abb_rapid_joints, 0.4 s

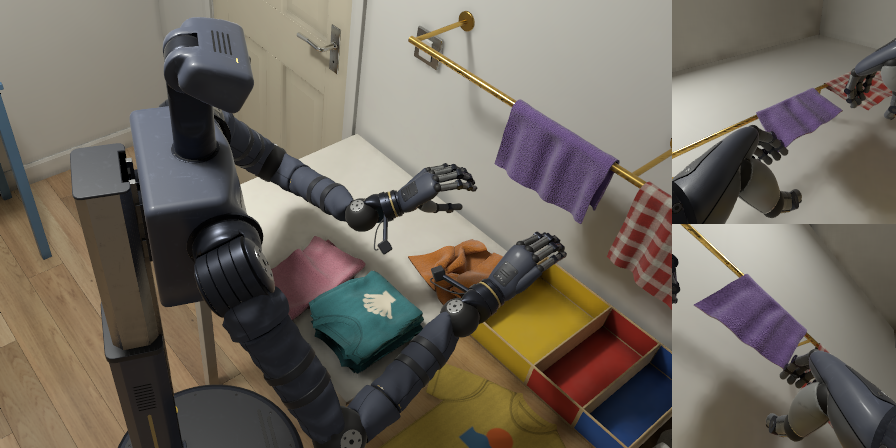R joints 25 33 -27 99 -67 -12 105, 680 -186 1111, 91 28 -31, 30 9 95, 52, tips 15 13 125, 21 80 125, 4 81 125, -12 81 122, -27 83 109. L joints 35 24 -62 106 -69 -53 87, 607 20 1101, 97 -10 -23, -21 15 -97, 51, tips 15 -14 124, 21 -80 126, 4 -80 125, -13 -80 121, -28 -82 109. Torso joints 751. Base. Camera -40 -978 2095, 25 68 -69, 96 -29 6
T_ROB_R: MoveAbsJ [25.0,33.4,-27.4,99.3,-67.2,-12.1,104.9], vmax, fine, tool0;
T_ROB_R: g_MoveTo 52.2;
T_ROB_R: Set_thumb [15.0,13.2,124.5];
T_ROB_R: Set_index [20.9,80.3,125.3];
T_ROB_R: Set_middle [3.9,80.5,125.3];
T_ROB_R: Set_ring [-12.2,81.3,122.0];
T_ROB_R: Set_little [-27.4,83.0,109.0];
T_ROB_L: MoveAbsJ [35.2,24.1,-62.4,106.2,-69.2,-53.0,86.7], vmax, fine, tool0;
T_ROB_L: g_MoveTo 51.4;
T_ROB_L: Set_thumb [14.9,-13.7,124.3];
T_ROB_L: Set_index [20.7,-80.0,125.5];
T_ROB_L: Set_middle [4.1,-80.1,125.3];
T_ROB_L: Set_ring [-12.7,-80.3,121.5];
T_ROB_L: Set_little [-27.8,-82.4,109.4];
Set_torso [751.4];
Set_base [0.0,0.0,0.0];

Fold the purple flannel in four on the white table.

T_ROB_R: MoveAbsJ [29.9,27.8,-25.3,93.6,-69.3,-7.0,105.2], vmax, fine, tool0;
T_ROB_R: g_MoveTo 52.6;
T_ROB_R: Set_thumb [14.9,12.6,124.5];
T_ROB_R: Set_index [20.9,80.4,125.3];
T_ROB_R: Set_middle [4.1,80.9,125.2];
T_ROB_R: Set_ring [-12.2,81.2,122.0];
T_ROB_L: MoveAbsJ [39.2,21.4,-62.7,100.0,-72.7,-53.9,87.9], vmax, fine, tool0;
T_ROB_L: g_MoveTo 51.6;
T_ROB_L: Set_thumb [15.0,-13.5,124.3];
T_ROB_L: Set_index [20.6,-80.2,125.5];
T_ROB_L: Set_middle [4.1,-80.2,125.2];
T_ROB_L: Set_ring [-12.7,-80.5,121.5];
T_ROB_L: Set_little [-27.8,-82.6,109.4];
Set_base [0.1,0.0,0.0];
